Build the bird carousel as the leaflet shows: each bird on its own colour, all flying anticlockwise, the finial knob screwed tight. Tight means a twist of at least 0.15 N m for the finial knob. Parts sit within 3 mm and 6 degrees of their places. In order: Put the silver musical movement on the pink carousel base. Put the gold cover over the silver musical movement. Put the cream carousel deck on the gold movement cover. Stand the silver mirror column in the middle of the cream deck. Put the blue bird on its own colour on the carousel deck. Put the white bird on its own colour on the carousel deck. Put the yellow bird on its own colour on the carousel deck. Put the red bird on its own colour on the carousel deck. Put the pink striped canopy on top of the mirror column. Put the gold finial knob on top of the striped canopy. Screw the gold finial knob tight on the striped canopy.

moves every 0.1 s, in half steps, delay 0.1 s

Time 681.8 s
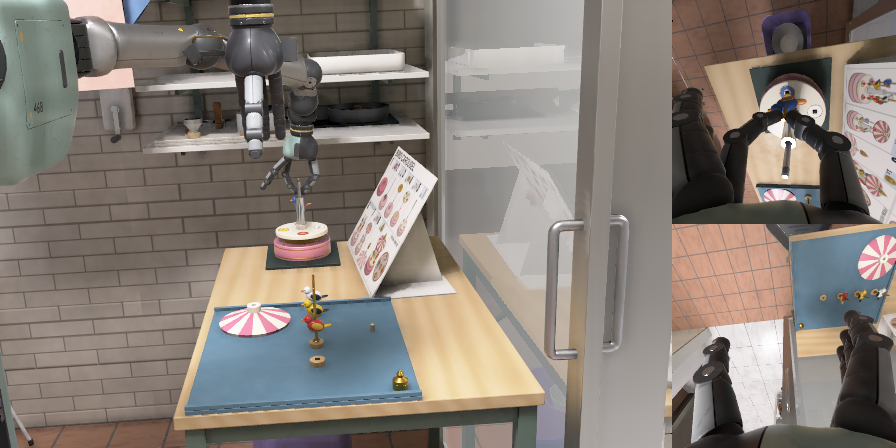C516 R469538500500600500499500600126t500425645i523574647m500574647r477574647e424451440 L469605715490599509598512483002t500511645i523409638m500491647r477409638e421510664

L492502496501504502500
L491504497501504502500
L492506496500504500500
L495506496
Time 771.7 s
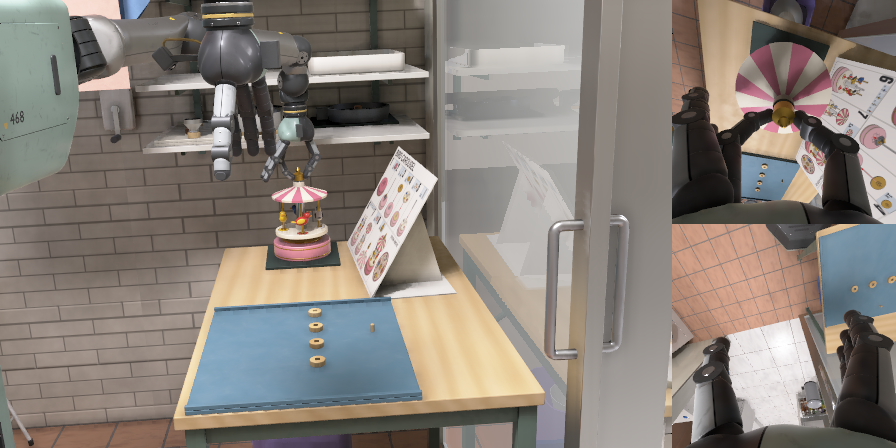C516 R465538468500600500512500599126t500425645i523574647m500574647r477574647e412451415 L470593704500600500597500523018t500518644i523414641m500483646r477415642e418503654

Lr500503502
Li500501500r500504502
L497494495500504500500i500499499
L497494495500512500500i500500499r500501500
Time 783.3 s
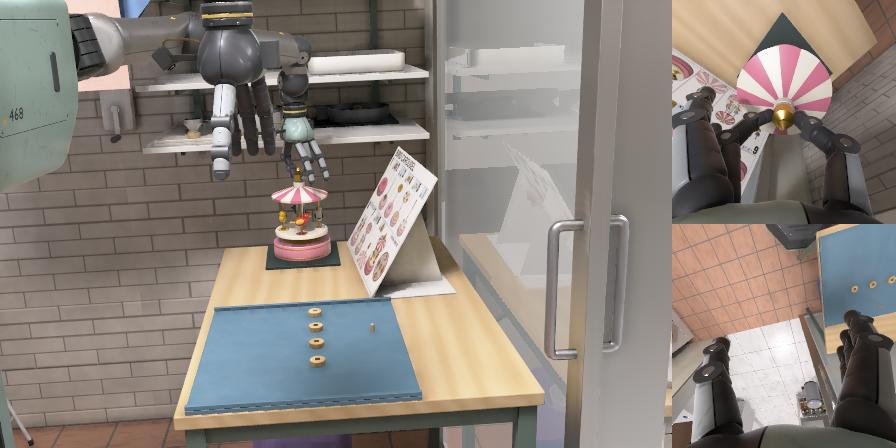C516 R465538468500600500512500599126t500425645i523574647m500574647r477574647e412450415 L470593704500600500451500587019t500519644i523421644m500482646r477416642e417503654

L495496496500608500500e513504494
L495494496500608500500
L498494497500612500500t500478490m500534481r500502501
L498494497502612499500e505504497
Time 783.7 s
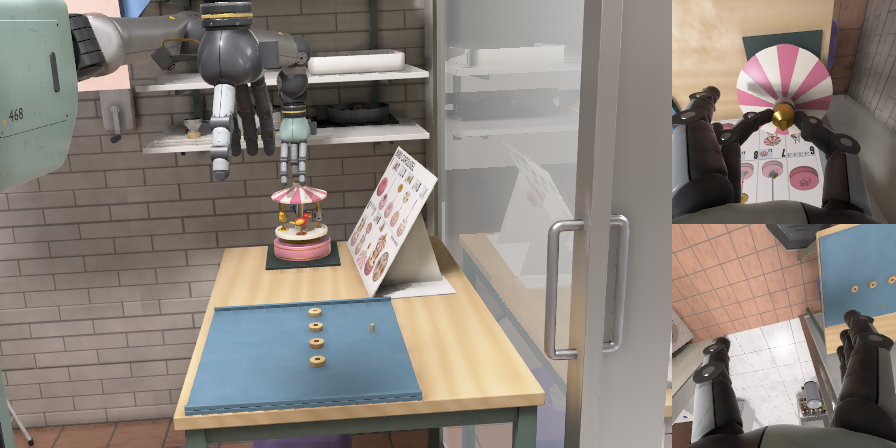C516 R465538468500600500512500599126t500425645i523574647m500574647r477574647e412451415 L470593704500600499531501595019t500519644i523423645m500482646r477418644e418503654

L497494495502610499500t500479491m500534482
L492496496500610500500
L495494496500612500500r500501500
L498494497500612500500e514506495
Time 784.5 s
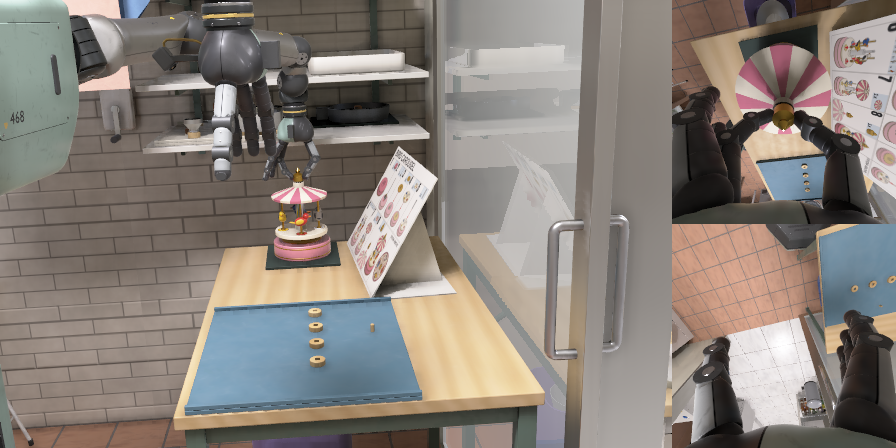C516 R465538468500600500512500599126t500425645i523574647m500574647r477574647e412451415 L470593704500600499587500450019t500519644i523423645m500482646r477422645e418502654

L495494496502580499500
L496496498500552500500
L498494497500526500500
hold
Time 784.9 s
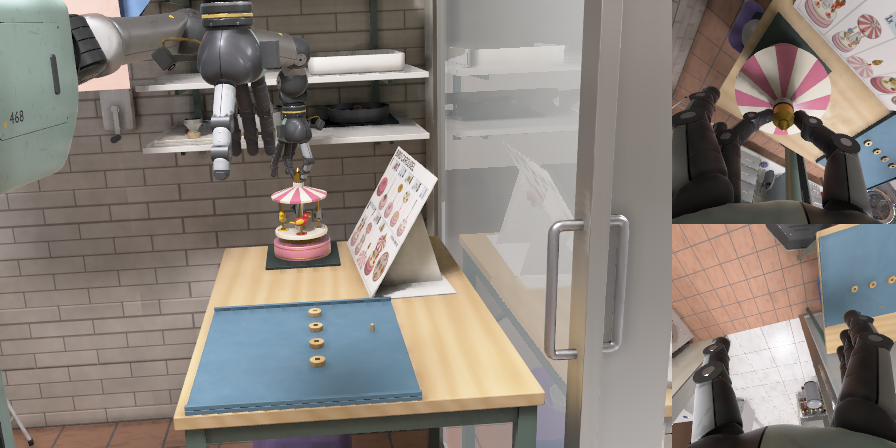C516 R465538468500600500512500599126t500425645i523574647m500574647r477574647e412451415 L470593704500600499558499419019t500519644i523423645m500482646r477422645e417502654

Lt500480491m500532483
L495494496
Lt500485494m500525489
L495494496500498500500t500495498m500509497
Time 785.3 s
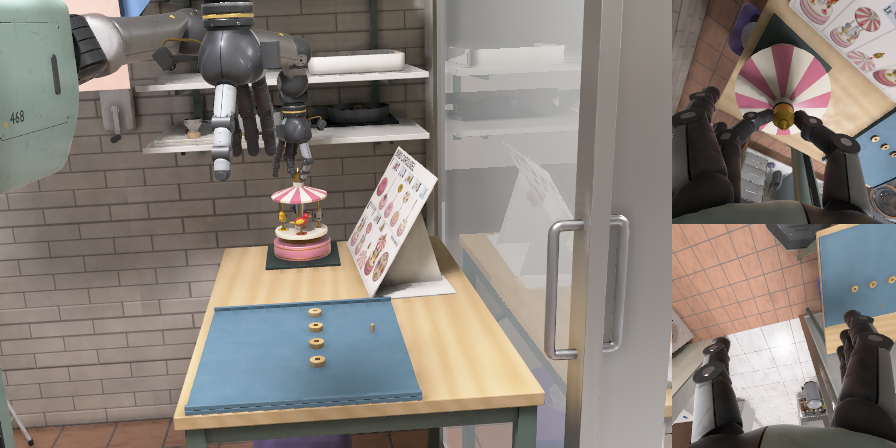C516 R465538468500600500512500599126t500425645i523574647m500574647r477574647e412451415 L470593704500600499557499418019t500519644i523423645m500482646r477422645e417502654

L497494495500494500500t500501500m500500501
L497496495500482500500m500499500
L495496496500464500500
L494496499500432500500t500501500m500500499
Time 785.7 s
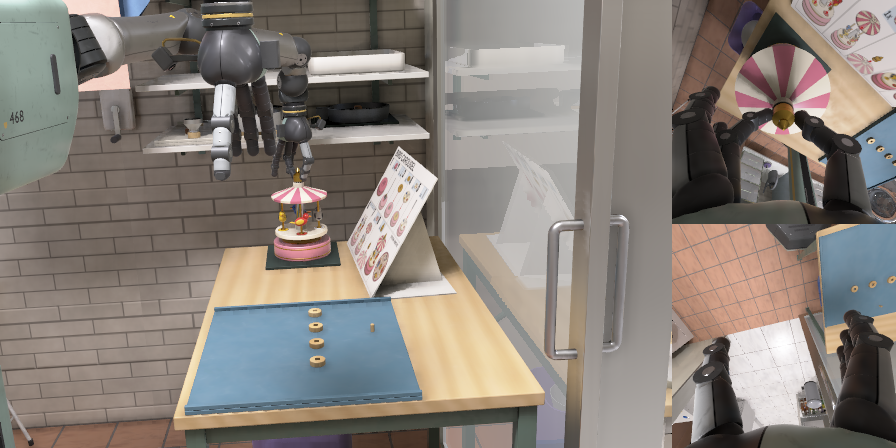C516 R465538468500600500512500599126t500425645i523574647m500574647r477574647e412451415 L470593703500600499565499424023t500521644i523423645m500480647r477422645e417502654

L496496498500404500500t500503500i500498499m500498499r500498499
L498498497500392500500t500504500m500498499
L498498497500390500500t500503500
L496496498500390500500t500501500i500493497m500499500r500493496
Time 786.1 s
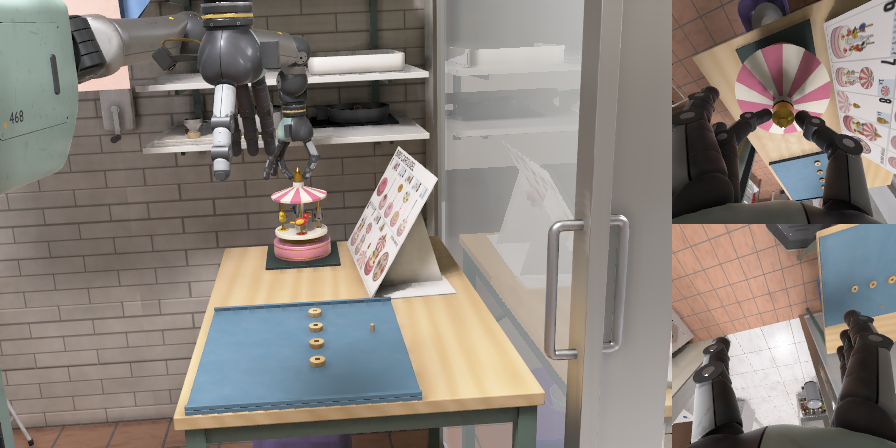C516 R465538468500600500512500599126t500425645i523574647m500574647r477574647e412451415 L470593704500600499599500485028t500523644i523421644m500478646r477421645e417504654

L495496496500390500500i500490495r500489494
L495498496500390500500t500501500i500485491r500485491
L495498496498390501500i500485490m500499501r500485490
L496496498498390501500i500487491r500488491
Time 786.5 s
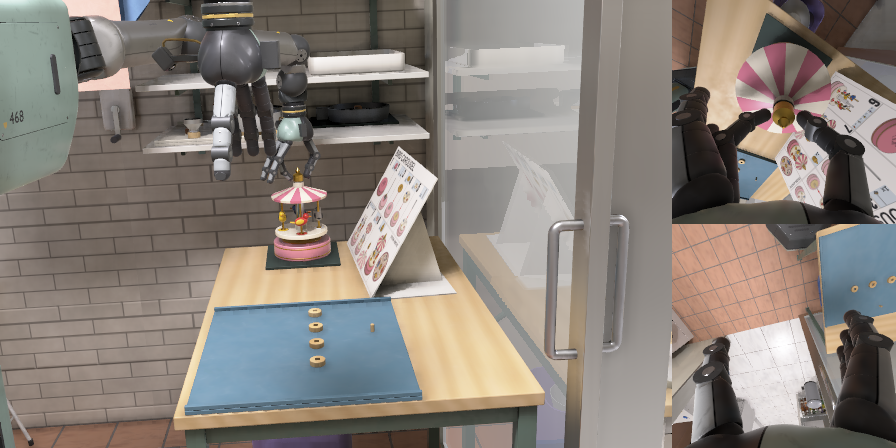C516 R465538468500600500512500599126t500425645i523574647m500574647r477574647e412451415 L470593704500600499577500563029t500524644i523410638m500477646r477409638e418506654

L498496497500388500500r500492494
L497496495500390500500i500495496r500495496
L495496496500392500500e509502496
L495498496500390500500e511500495
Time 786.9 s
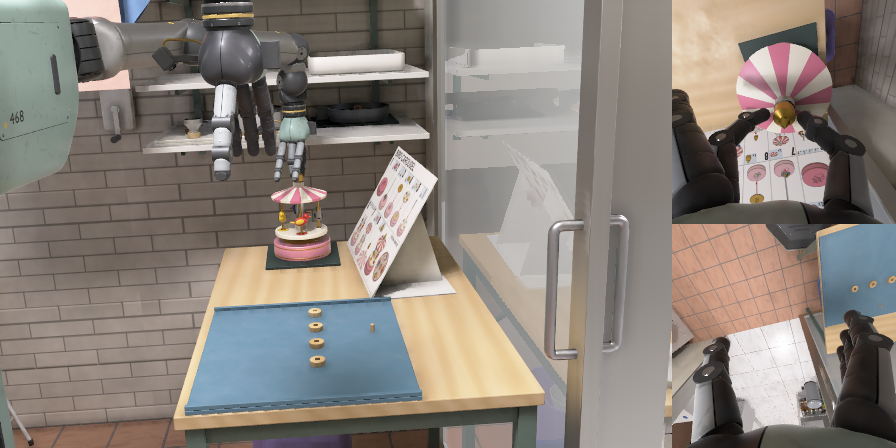C516 R465538468500600500512500599126t500425645i523574647m500574647r477574647e412450415 L470593704500600499505501600031t500525644i523399630m500476647r477398630e418507654

Re505502504 L497498495498390501500e511498495
L495498496498390501500
L498494497500388500500
L496496498500388500500e505498497
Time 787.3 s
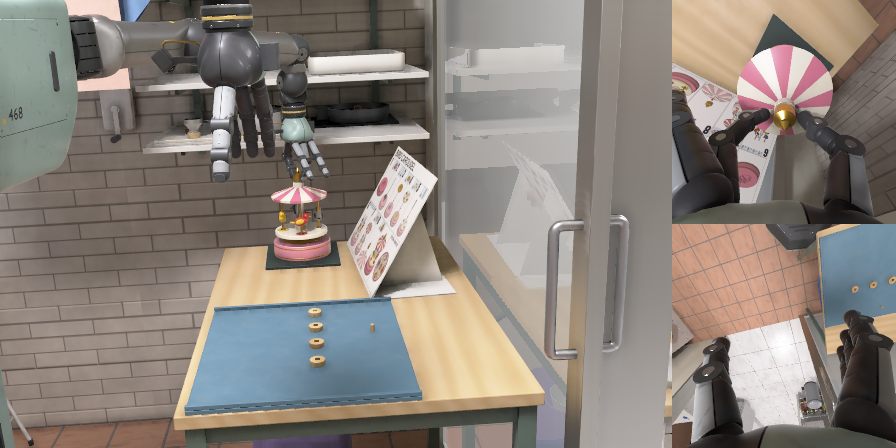C516 R465538468500600500512500599126t500425645i523574647m500574647r477574647e412451415 L470593704500600499429501570031t500525644i523398630m500476647r477398629e419507653

L495498496500392500500
L497496495500390500500
L495498496500388500500e508502497
L497498495500390500500
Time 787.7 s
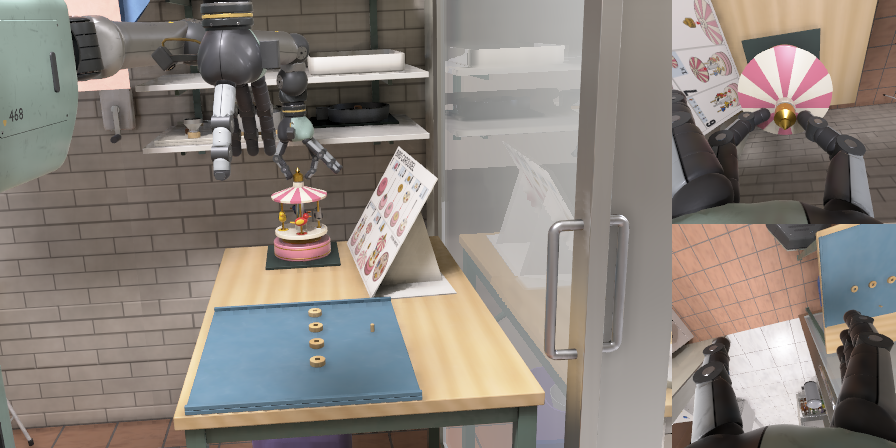C516 R465538468500600500512500599126t500425645i523574647m500574647r477574647e412450415 L470593704500600500400500495031t500525644i523398630m500476647r477398629e418507653

L498498497500390500500e508498497
L495498496500392500500
L497494495500390500500
L493496497500390500500e509504496
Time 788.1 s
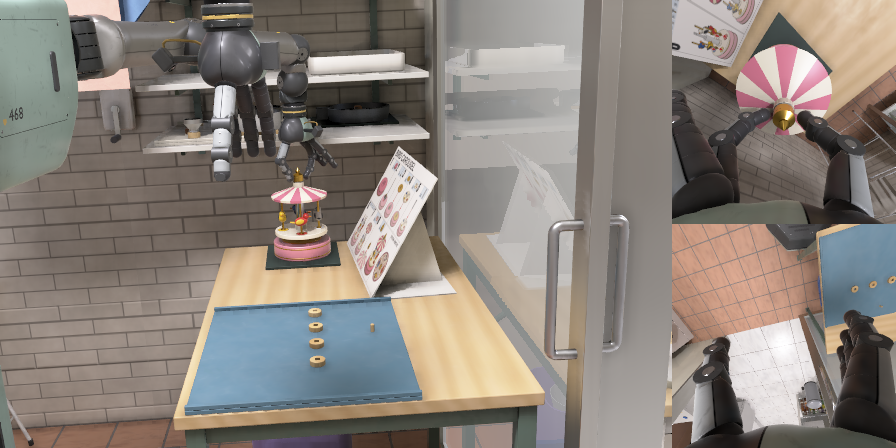C516 R465538468500600500512500599126t500425645i523574647m500574647r477574647e412451415 L470593703500600500436500423031t500525644i523398630m500476647r477398629e419507653

L496498498500390500500
L498498497500390500500
L497498495500396500500
L495496496500436500500
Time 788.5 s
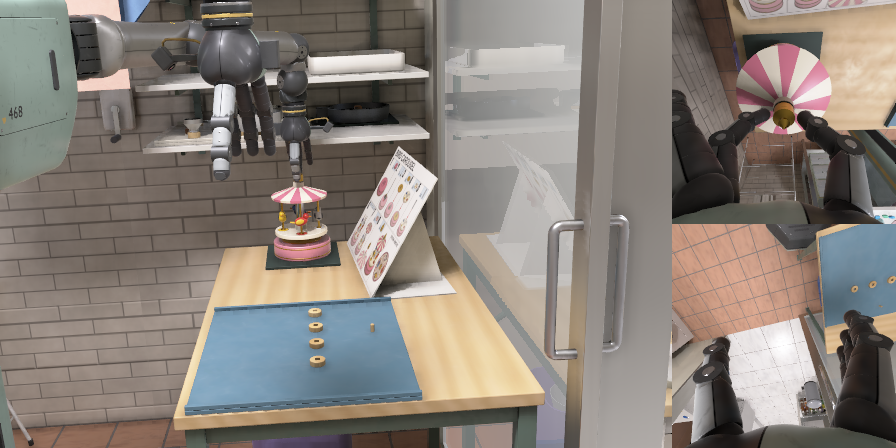C516 R465538468500600500512500599126t500425645i523574647m500574647r477574647e413450415 L470593704500600499513500401031t500525644i523398630m500476647r477398629e420508653

hold
hold
L496498498500500500500
Le500498500
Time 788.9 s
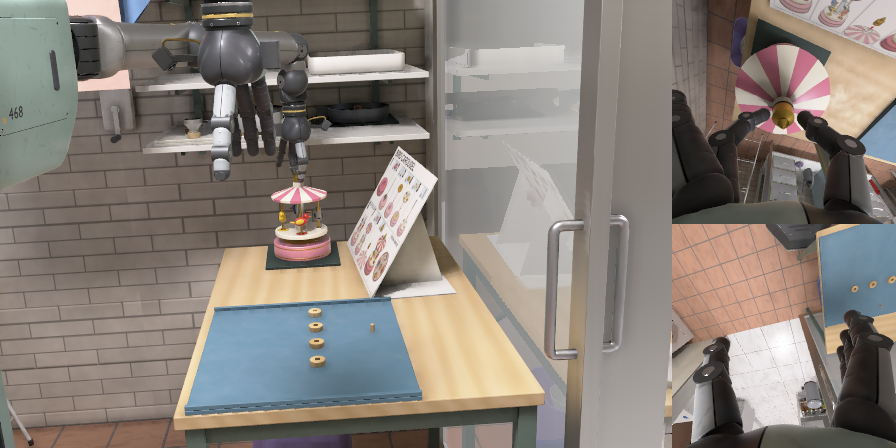C516 R465538468500600500512500599126t500425645i523574647m500574647r477574647e413450415 L470593704500600499532499405031t500525644i523398630m500476647r477398629e421509652

Re502502506
L494494495e498496501
Re507494503 Le503504498
Re508496502
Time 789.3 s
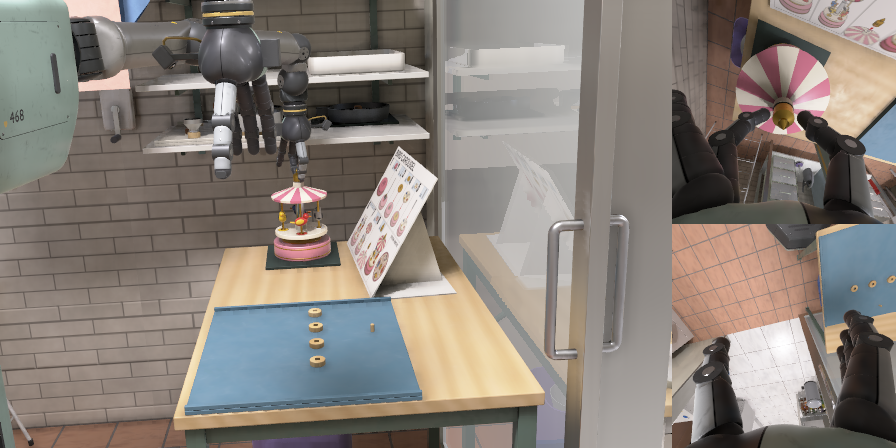C516 R465538468500600500512500599126t500425645i523574647m500574647r477574647e411452416 L470593704500600499532499405031t500525644i523398630m500476647r477398629e419508653

Le508498494
Re508498502 Le505508497
Re507498503
Le507500495
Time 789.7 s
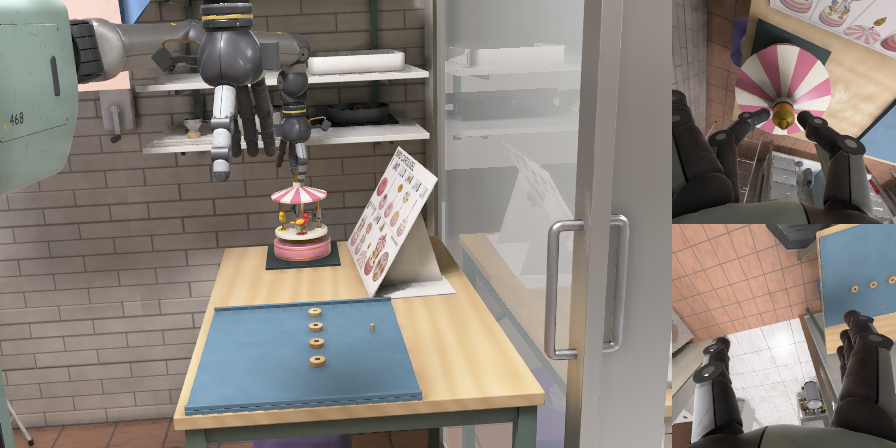C516 R465538468500600500512500599126t500425645i523574647m500574647r477574647e412451416 L470593704500600499532499405031t500525644i523398630m500476647r477398629e420507653

Re508498502 Le505508497
Re507498503
Le508500494
Re508496502
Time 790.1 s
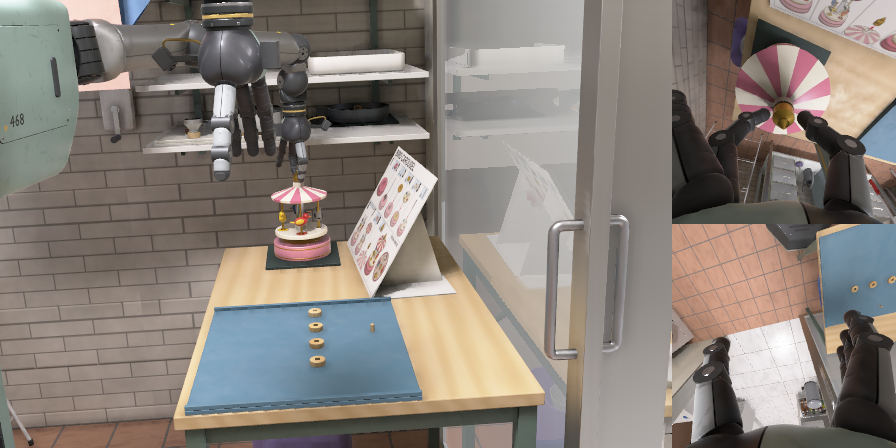C516 R465537468500600500512500599126t500425645i523574647m500574647r477574647e412451415 L470592704500600499532499405031t500525644i523398630m500476647r477398629e420507653

Le505506497
Re507496503 Le503506498
Re507498503 Le505510497
Re510490500
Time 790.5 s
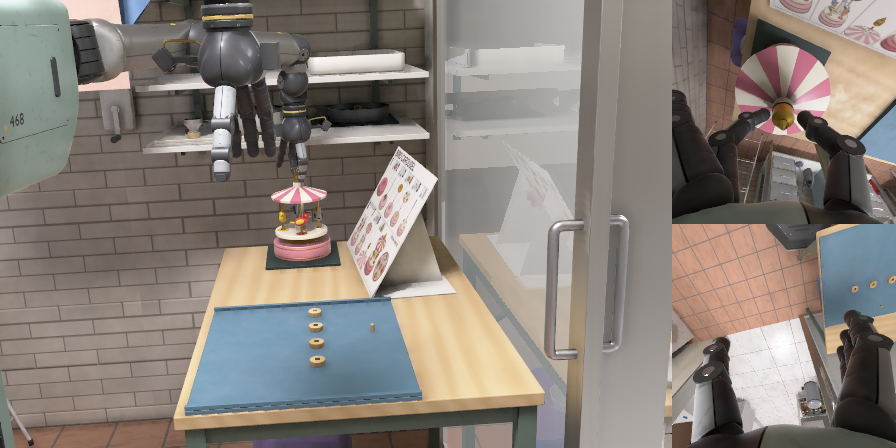C516 R465538468500600500512500599126t500425645i523574647m500574647r477574647e411451416 L470593704499600499532499405031t500525644i523398630m500476647r477398629e419508653

Le508500494
Re508498502 Le505508497
Re507498503
hold
